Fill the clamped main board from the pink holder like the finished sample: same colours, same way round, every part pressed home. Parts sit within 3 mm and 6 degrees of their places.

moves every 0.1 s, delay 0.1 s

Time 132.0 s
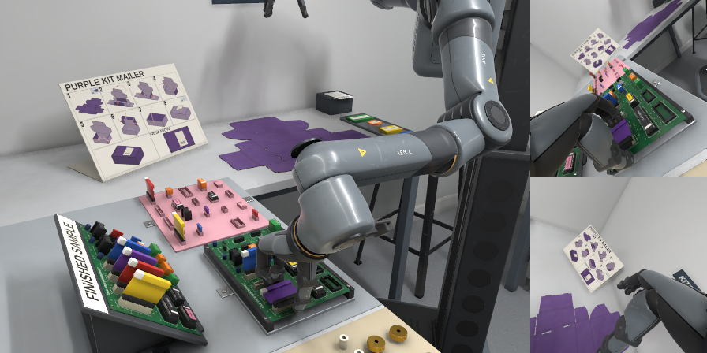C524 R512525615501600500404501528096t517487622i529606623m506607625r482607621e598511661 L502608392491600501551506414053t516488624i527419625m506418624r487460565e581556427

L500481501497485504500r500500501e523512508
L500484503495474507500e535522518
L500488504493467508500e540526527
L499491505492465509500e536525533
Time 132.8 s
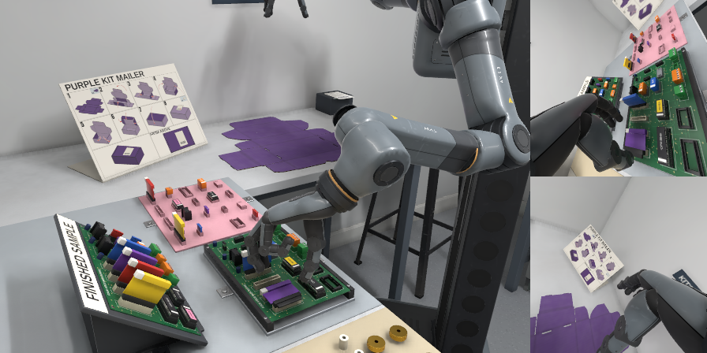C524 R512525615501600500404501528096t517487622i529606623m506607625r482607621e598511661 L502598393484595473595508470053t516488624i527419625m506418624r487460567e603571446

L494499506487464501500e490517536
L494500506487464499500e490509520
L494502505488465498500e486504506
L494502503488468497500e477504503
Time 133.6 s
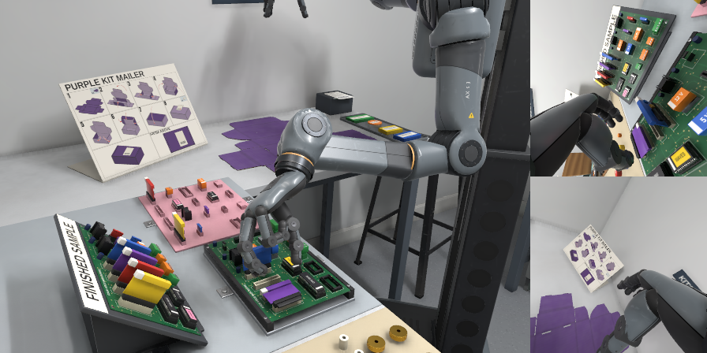C524 R512525615501600500404501528096t517487622i529606623m506607625r482607621e598511661 L499598395523582447583512554053t516488624i527419625m506418624r487460567e591580463

hold
L501501499499499499500
hold
hold
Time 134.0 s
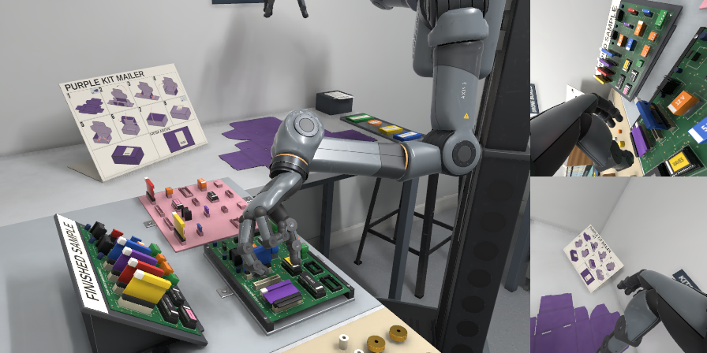C524 R512525615501600500404501528096t517487622i529606623m506607625r482607621e598511661 L499598395526581447580512558053t516488624i527419625m506418624r487460567e589580463

hold
L500500500
Lt500503501i500496501m500505499
Lt500510501i501488501m500518489
Lt501518500i502481500m500531473
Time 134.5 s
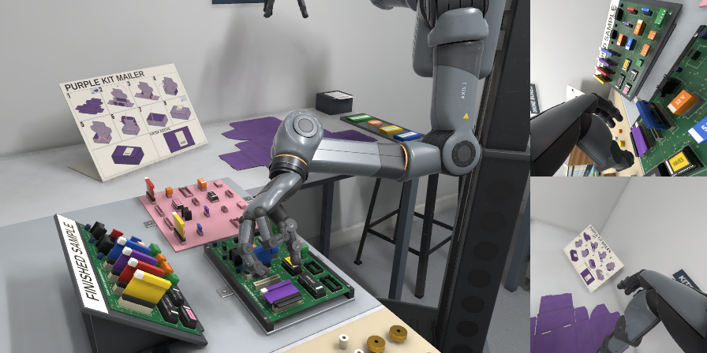C524 R512525615501600500404501528096t517487622i529606623m506607625r482607621e598511661 L499598395526581447580512558055t516490624i527416625m506421624r487460567e589580463

Lt501521498i502481498m500531459
Lm500519466
Lt500508498
Lm500503493
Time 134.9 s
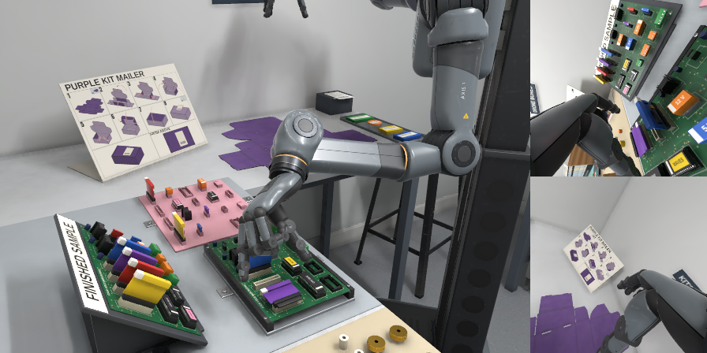C524 R512525615501600500404501528096t517487622i529606623m506607625r482607621e598511661 L499598395526581447580512558069t517511623i529396624m506455582r487460567e589580463

Lm500501495
L500501500t500497501i500502501m500500496
L500502500t500492502i499507501
L500503501t500488502i499511501
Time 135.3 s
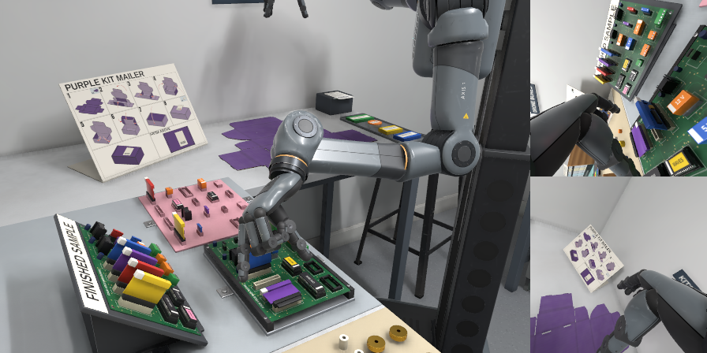C524 R512525615501600500404501528096t517487622i529606623m506607625r482607621e598511661 L499599395526581447580512558069t517512622i529396624m506456576r487460567e589580463

L500504501t500490501i499510500e502499497
L500505501t500489500i500507499e504498494
L500506501t499491499i499507499
L500506501t499500500i500501500
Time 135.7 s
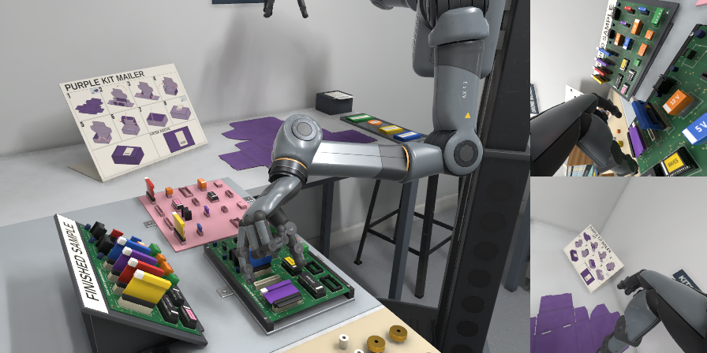C524 R512525615501600500404501528096t517487622i529606623m506607625r482607621e598511661 L499600395526581447581512558048t517498624i528409625m506456575r487460567e590579462

L500506501t500496500i500507500m500500498r500500499e503499497
L500506501t500496500i500503500m500500499r500500501e504498494
L500506500t501497500i500504500r500500501e503499496
L500506500t500498500i500502500m500500501
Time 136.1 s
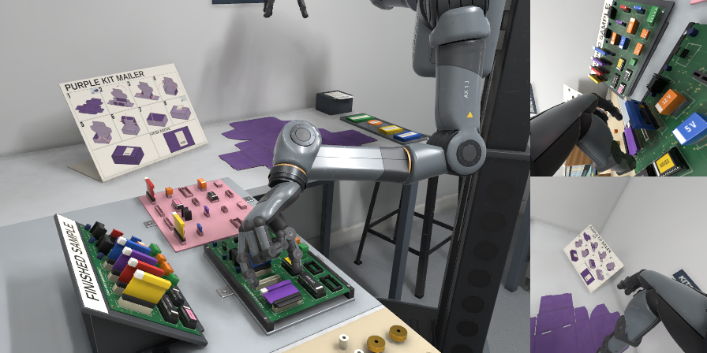C524 R512525615501600500404501528096t517487622i529606623m506607625r482607621e598511661 L499603395526581447580512558041t517493624i527415625m506456574r487460567e591579461

L500506500t500499500i500504500r500500499
L500506500t500493500i499508500m500500498r500500497
L500506500t500499500i500499500m500500501r500500499
L500506500t500497500i500503500m500500499
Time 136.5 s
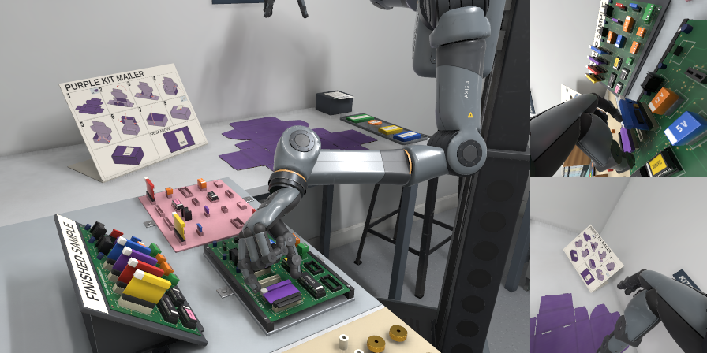C524 R512525615501600500404501528096t517487622i529606623m506607625r482607621e598511661 L499606395526581447580512558035t517489624i527421625m506456574r487460565e591579461

L500506500t500502500i501496500m500500501
L500506500r500500501
hold
L500502500
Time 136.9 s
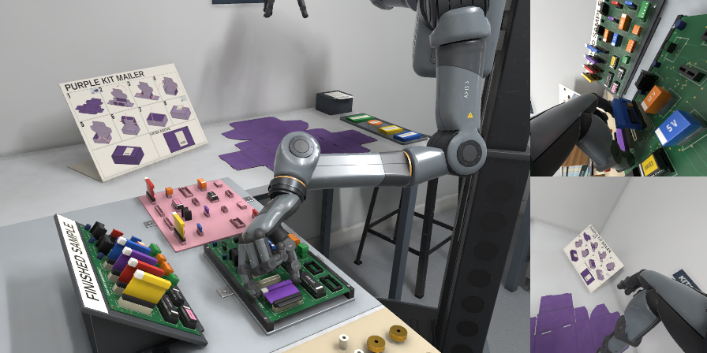C524 R512525615501600500404501528096t517487622i529606623m506607625r482607621e598511661 L499608395526581447580512558037t517490624i527417625m506456575r487460566e591579461

hold
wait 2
Lt500496500i500505500
L500501500
hold
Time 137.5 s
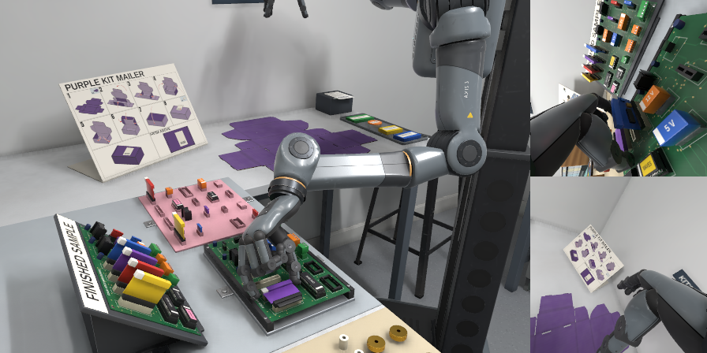C524 R512525615501600500404501528096t517487622i529606623m506607625r482607621e598511661 L499609395526581447580512558037t517490624i527417625m506456575r487460567e591579461

L500499500t500501500i500501500
L500494500502500502500t501497499i500505499m500500499r500500499
L500488499506500504500t501491499i499510498m500500497r500500497
L501485499513500507500t501487499i499513498
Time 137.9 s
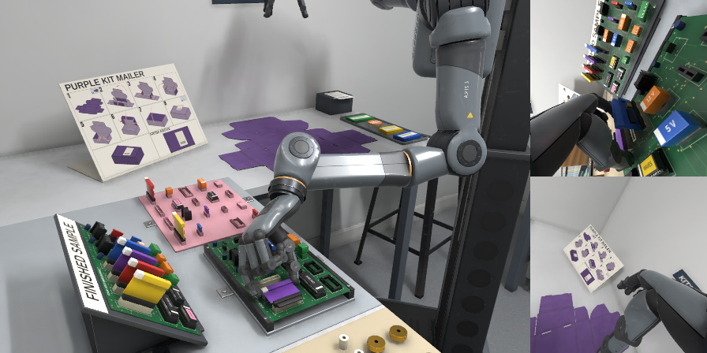C524 R512525615501600500404501528096t517487622i529606623m506607625r482607621e598511661 L499608395525581448580512558034t517489624i526421625m506456575r487460567e591579461

L501486499520500510500m500500497r500500497
L501487499523500512500t501485498i499513498m500500497r500500497
L500488499524500513500m500500497r500500497
L500489499524500513500m500500497r500500497
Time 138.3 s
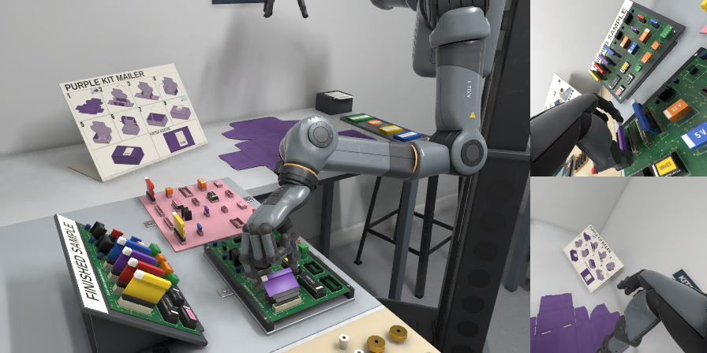C524 R512525615501600500404501528096t517487622i529606623m506607625r482607621e598511661 L499603396515593466579509560031t516487624i526423625m506456571r487460563e591579461

L500491499523500513500t503486499m500500497r500500497
L500492499523500513500
L501494499524500513500m500500497r500499498
L500496499524500513500
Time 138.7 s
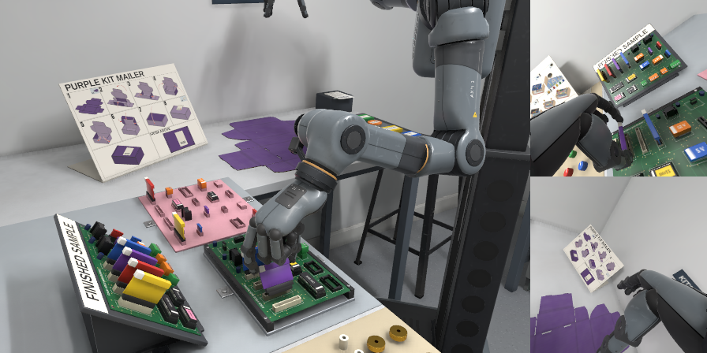C524 R512525615501600500404501528096t517487622i529606623m506607625r482607621e598511661 L498599397494600504579502562031t516487623i526422625m506456567r487460559e590579460

L500498500524500513500
L500499500524500513500m500499498r500499499
L500501500523500513500
L499503501523500513500
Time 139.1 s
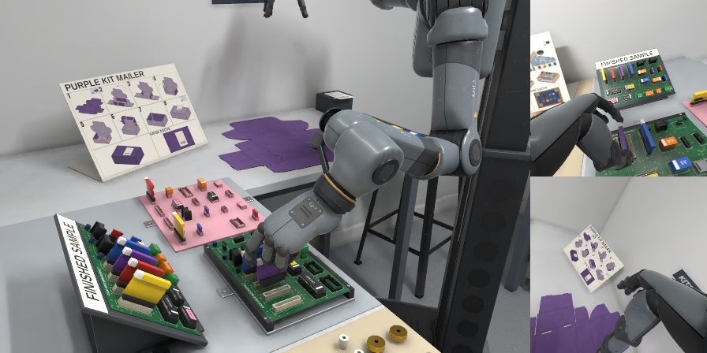C524 R512525615501600500404501528096t517487622i529606623m506607625r482607621e598511661 L498597398475589538579496561031t516487624i526422625m506456565r487459558e588578458

L499505501523499512500r500499499
L500505501518499510500
L500504501513500507500
L500502501508500504500
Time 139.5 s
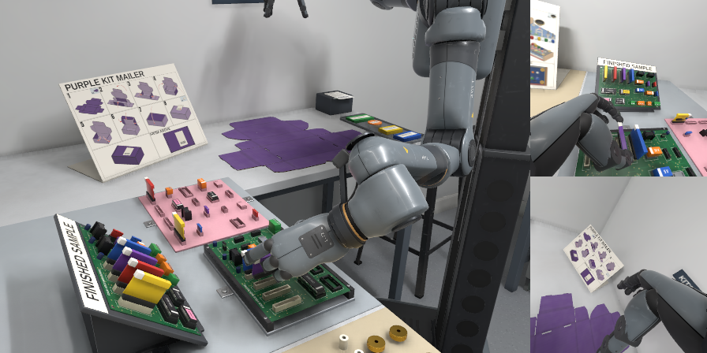C524 R512525615501600500404501528096t517487622i529606623m506607625r482607621e598511661 L497598399461567563580492559032t516487624i526422625m506455564r486457557e585578457

L500500500504500502500
L500500500502500501500
hold
hold
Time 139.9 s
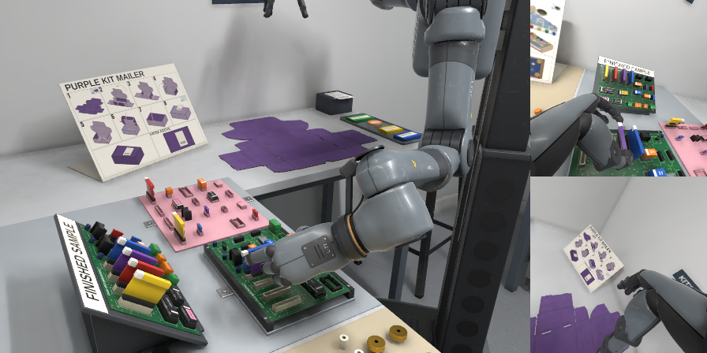C524 R512525615501600500404501528096t517487622i529606623m506607625r482607621e598511661 L497598399458560568581491558032t516487624i526422625m506455564r486457557e584577456

hold
hold
L500499500498500499500
L500499500496500498500
L500498501494500497500
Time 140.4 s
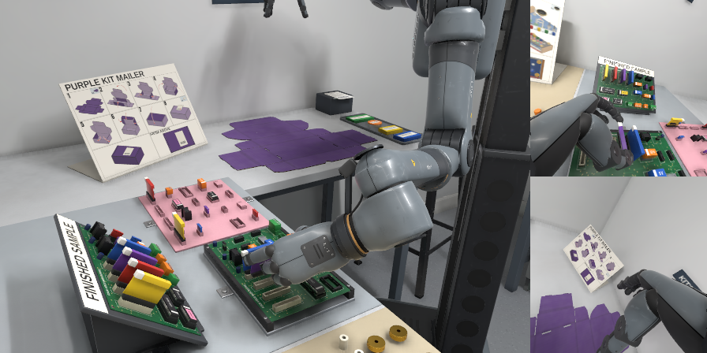C524 R512525615501600500404501528096t517487622i529606623m506607625r482607621e598511661 L497598399459561567581491558032t516487624i526422625m506455564r486457557e584577456

L500497501492500495500
L499497501490500494500
L499497501489500494500
L499498501490500495500
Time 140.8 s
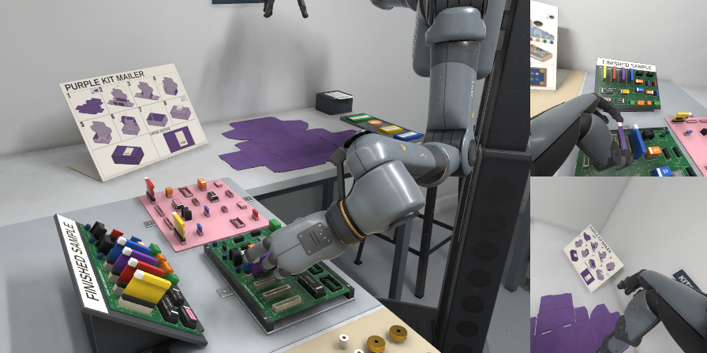C524 R512525615501600500404501528096t517487622i529606623m506607625r482607621e598511661 L497597399463572559580492560032t516487624i526422625m506455564r486457557e585578457

L499498501492500496500
L500499501495500497500
L500499501497500498500
hold
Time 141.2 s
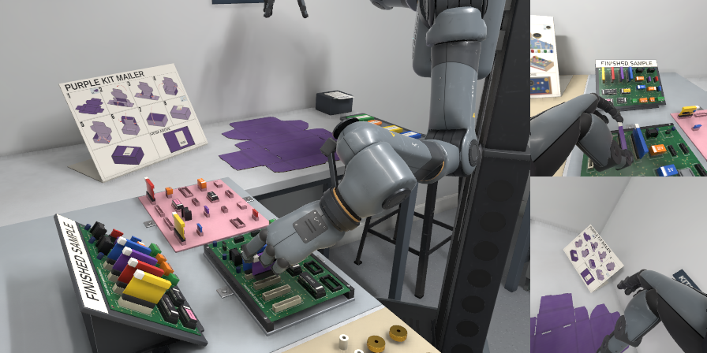C524 R512525615501600500404501528096t517487622i529606623m506607625r482607621e598511661 L496597399468580551579494561032t516487624i526422625m506455564r486457557e587578458

hold
hold
L500501501499500499500
L499502501499500497500
L499502501
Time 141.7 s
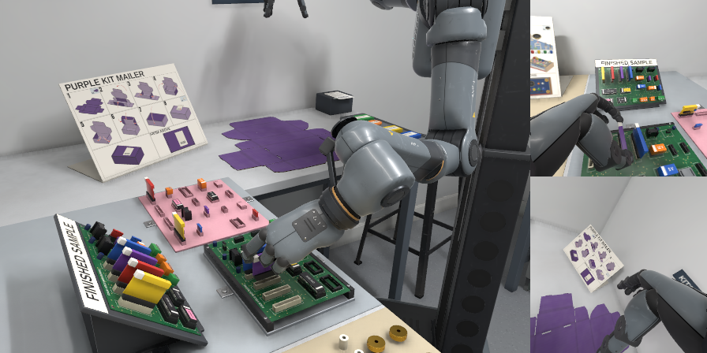C524 R512525615501600500404501528096t517487622i529606623m506607625r482607621e598511661 L496597399468581550579494561032t516487624i526422625m506455564r486457557e587578458

hold
L500502501
L500502500
L501502500
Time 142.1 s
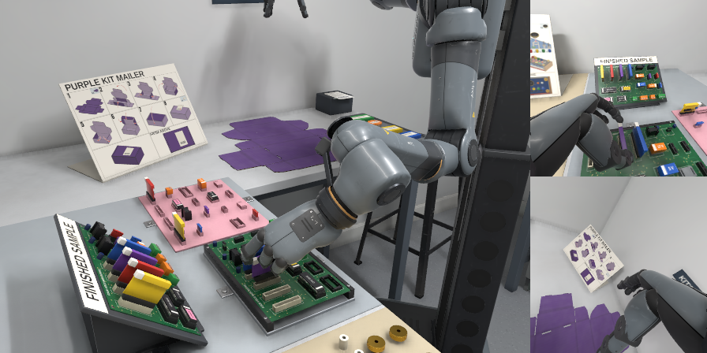C524 R512525615501600500404501528096t517487622i529606623m506607625r482607621e598511661 L496598400470582549579492561032t516487624i526422625m506455564r486457557e586578458

L501502500
L500503500
L500503500
L500503500
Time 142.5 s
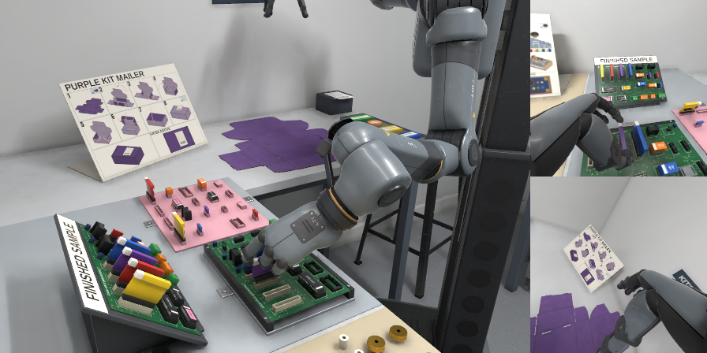C524 R512525615501600500404501528096t517487622i529606623m506607625r482607621e598511661 L496599400470582549579492561032t516487624i526423625m506455564r486457557e587578458

L500504500
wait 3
L499502500
L499500500
L500499500499500499500
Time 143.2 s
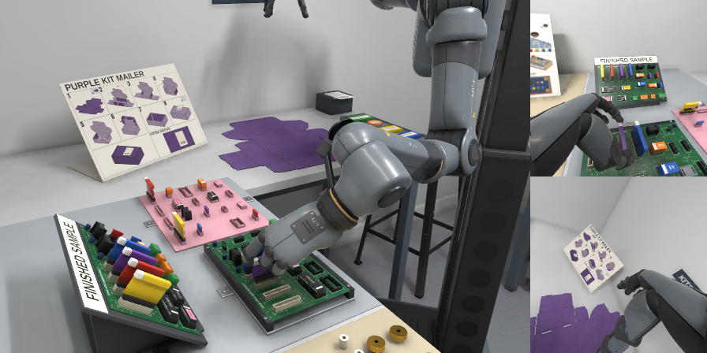C524 R512525615501600500404501528096t517487622i529606623m506607625r482607621e598511661 L496599400470582549579493561032t517487624i526423625m506455564r486457557e587578458

L500498500
L500498501498500499500
L500497501496501498500
L500498500496500498500
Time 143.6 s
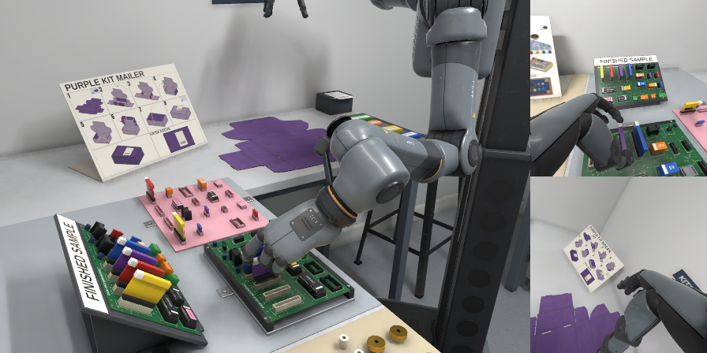C524 R512525615501600500404501528096t517487622i529606623m506607625r482607621e598511661 L496598400471583547579493561032t516487624i526423625m506455564r486457557e587578458

L500499500498500499500
hold
hold
hold
L499500500
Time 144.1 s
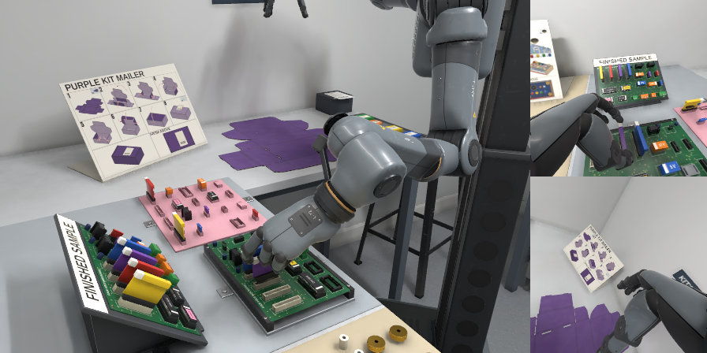C524 R512525615501600500404501528096t517487622i529606623m506607625r482607621e598511661 L496598400473585545579493561032t516487624i526423625m506455564r486457557e587578458

hold
hold
L500501500
hold
L500501500t504486498
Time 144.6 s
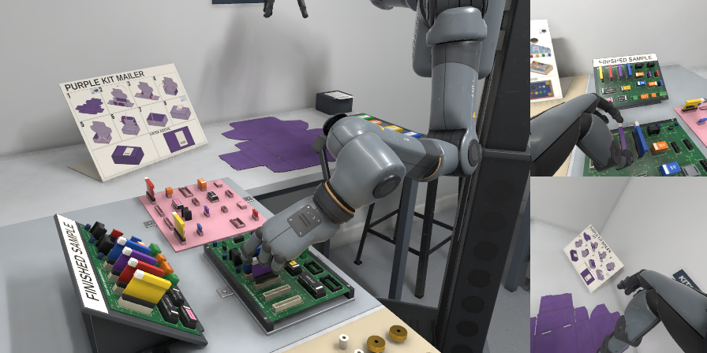C524 R512525615501600500404501528096t517487622i529606623m506607625r482607621e598511661 L496598400473585545579493561032t516487624i526423625m506455564r486457557e587578458

L500501500
hold
L500501501
L500502501
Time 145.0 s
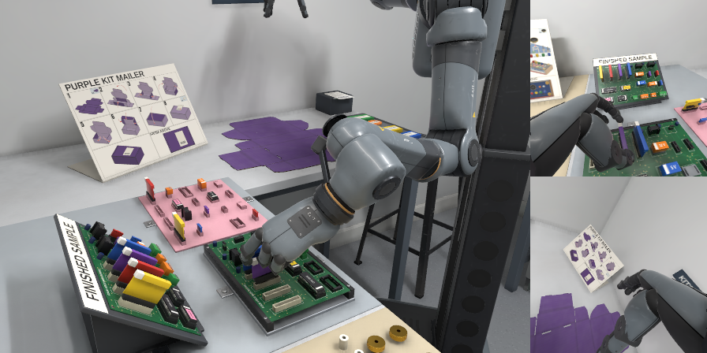C524 R512525615501600500404501528096t517487622i529606623m506607625r482607621e598511661 L496598400472585545579493561032t518487623i526422625m506455564r486457557e587578458

Lt501486498
hold
hold
L500500499501501500500
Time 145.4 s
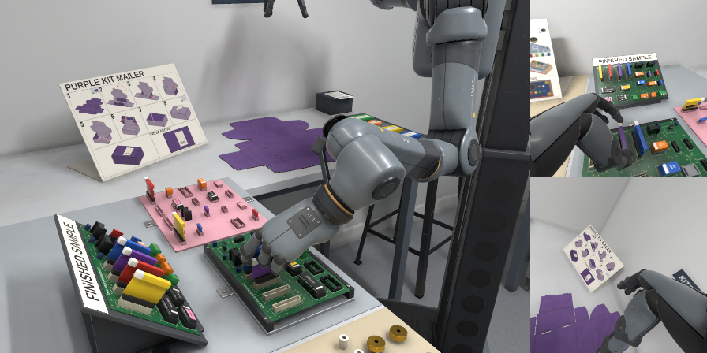C524 R512525615501600500404501528096t517487622i529606623m506607625r482607621e598511661 L496599400472585545579493561032t518487623i526422625m506455564r486457557e587578458

L500500499501502500500
L501500498501502501500
L501500498502502501500
hold
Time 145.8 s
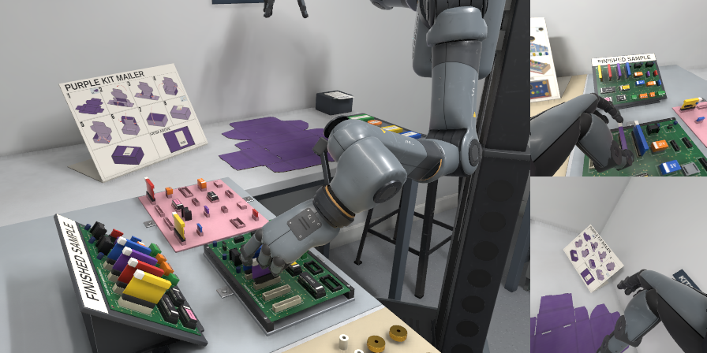C524 R512525615501600500404501528096t517487622i529606623m506607625r482607621e598511661 L496599400473584547580493559032t517487623i526422625m506455564r486457557e587578457

hold
L500501501
hold
L500501500
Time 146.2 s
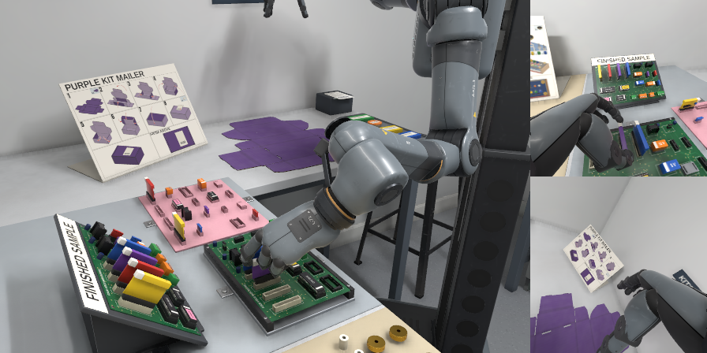C524 R512525615501600500404501528096t517487622i529606623m506607625r482607621e598511661 L496599400473583548581493558032t517487623i526422625m506455564r486457557e587578456

hold
hold
L500502500
hold
hold
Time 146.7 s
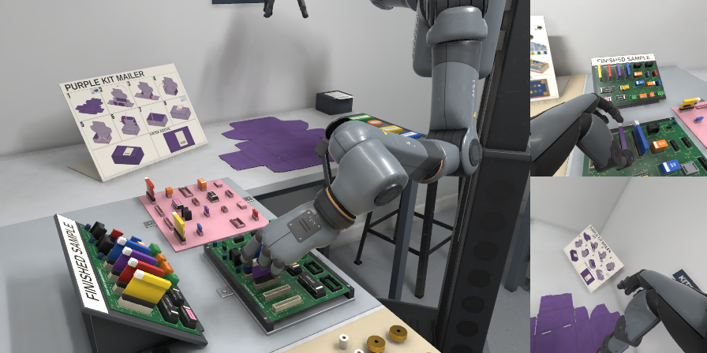C524 R512525615501600500404501528096t517487622i529606623m506607625r482607621e598511661 L496599399473583548581493558032t517487623i526422625m506455564r486457557e587577456

L500501500
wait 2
L500501500499500499500
L500502500497500498500t501486499
L500502501494500497500
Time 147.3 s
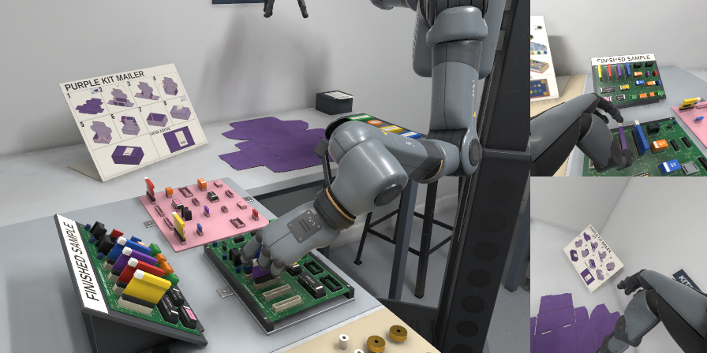C524 R512525615501600500404501528096t517487622i529606623m506607625r482607621e598511661 L496599399473584548581493558032t517487623i526422625m506455564r486457557e587577456

L500501501492501496500
L499501502491501495500
L499501501490500495500
L499501501490500495500
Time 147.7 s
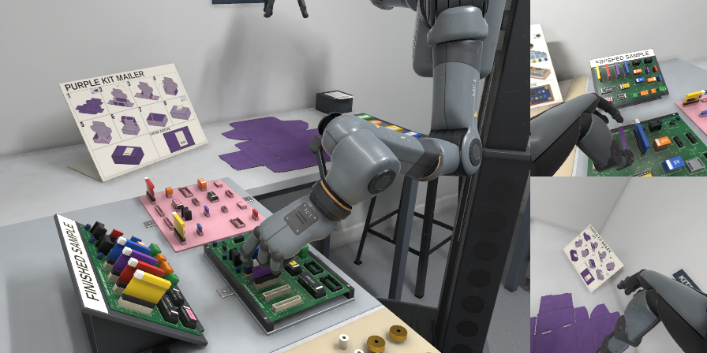C524 R512525615501600500404501528096t517487622i529606623m506607625r482607621e598511661 L496599399477589540581494558032t517487623i526422625m506455564r486457557e587578457

L499501501491501495500
L499502501494501496500
L499502501496500498500
L500502500498500499500
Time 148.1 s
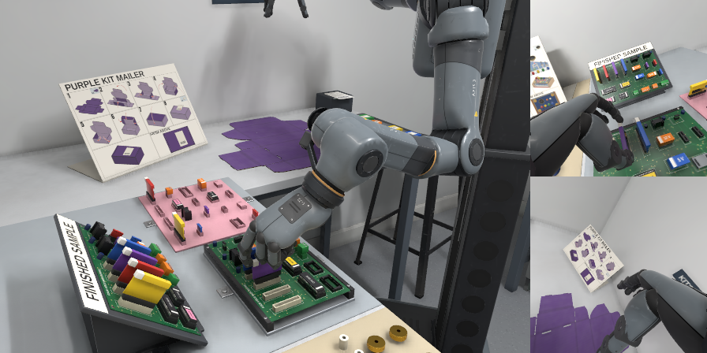C524 R512525615501600500404501528096t517487622i529606623m506607625r482607621e598511661 L496599400484595528581496559032t517487623i526423625m506455564r486457557e588578457

L500502500
hold
hold
L500502500499500499500
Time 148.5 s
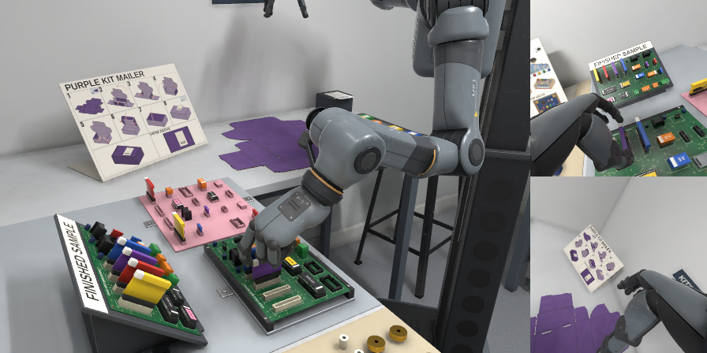C524 R512525615501600500404501528096t517487622i529606623m506607625r482607621e598511661 L496599400485595526581497559032t517487623i526423625m506455564r486457557e588578457

L500502501497500498500
L500501501494500497500
L500501501492499496500
L499501502491499495500
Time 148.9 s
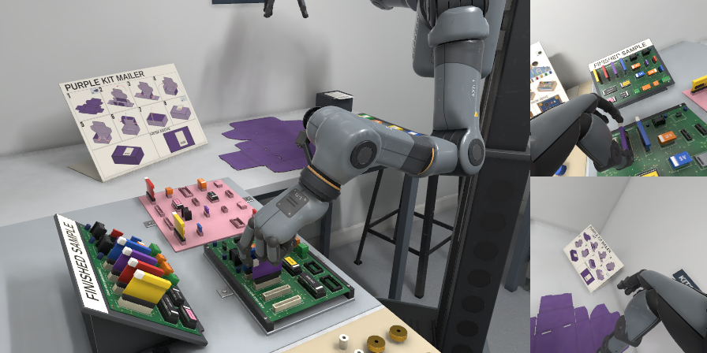C524 R512525615501600500404501528096t517487622i529606623m506607625r482607621e598511661 L496598400488597520580498559032t517487623i526423625m506455564r486457557e589578457

L499501502490499495500
L499501502491500495500
L500501501492500495500
L500501501494499497500
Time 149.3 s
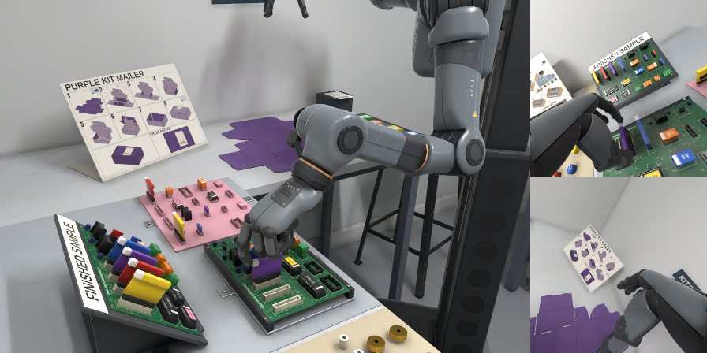C524 R512525615501600500404501528096t517487622i529606623m506607625r482607621e598511661 L496598400494600508580500560032t517487623i526422625m506455564r486457557e589578458

L500501501497499498500
L500501500499500499500
hold
hold
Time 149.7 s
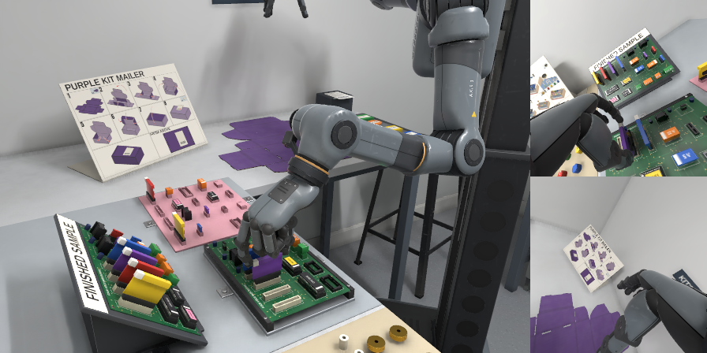C524 R512525615501600500404501528096t517487622i529606623m506607625r482607621e598511661 L496598400497600504579500561032t516487623i526422625m506455564r486457557e589578459

L500502500t502483498i499516498
L500503500t502474495i498525494
L500504500t503470494i498528493
L500505500t503469493i497529492
L500506500
L500507500
